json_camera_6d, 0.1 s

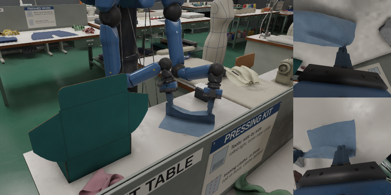R 135 35 1260, 15 96 23, -92 5 39, 1. L 340 72 1204, -13 98 11, 94 16 -31, 1. Base. Camera 724, 3 -89 -46
{"right": {"position": [0.135, 0.035, 1.260], "rotation": [-0.360, 0.270, -0.893, -0.920, 0.054, 0.387], "gripper": 0.001}, "left": {"position": [0.340, 0.072, 1.204], "rotation": [0.319, -0.066, 0.946, 0.939, 0.160, -0.305], "gripper": 0.001}, "base": [0.000, 0.000, 0.000]}

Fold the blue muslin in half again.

{"right": {"position": [0.125, 0.060, 1.241], "rotation": [-0.362, 0.294, -0.885, -0.926, -0.008, 0.377], "gripper": 0.000}, "left": {"position": [0.329, 0.096, 1.186], "rotation": [0.331, -0.161, 0.930, 0.938, 0.160, -0.307], "gripper": 0.000}, "base": [0.000, 0.000, 0.000]}
